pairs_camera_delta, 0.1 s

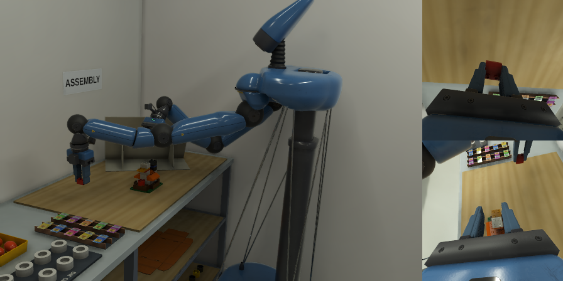R -281 10 1810, -30 79 -53, -94 -14 32, 37. L -502 151 1640, -2 95 32, 90 16 -42, 30. Base. Camera 690, 6 -97 -25

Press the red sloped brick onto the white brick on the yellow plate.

R: position x=+1 y=-18 z=-5 | L: position x=+1 y=-18 z=-5 grip=-30 | base forward=+0 left=+0 turn_left=+0.0
